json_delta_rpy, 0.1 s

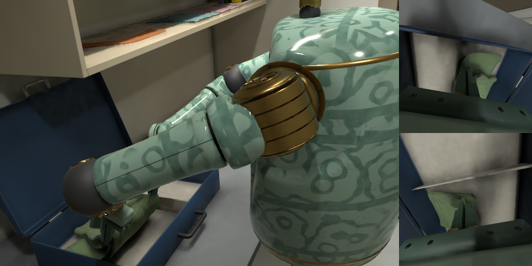R 527 -129 113, 33 0 -94, -94 0 -33, 4. L 526 112 113, 34 -1 -94, 94 -3 34, 2. Base. Camera -94 745 748, 41 -82 -39, -91 -41 -9

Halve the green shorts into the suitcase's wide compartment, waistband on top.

{"right": {"position": {"x": -9.0, "y": 0.1, "z": -10.9}, "rotation": {"roll": 0.1, "pitch": 2.8, "yaw": 0.1}, "grip": 0.00}, "left": {"position": {"x": -9.1, "y": 1.5, "z": -10.5}, "rotation": {"roll": 0.0, "pitch": 2.9, "yaw": 0.2}, "grip": 0.00}}
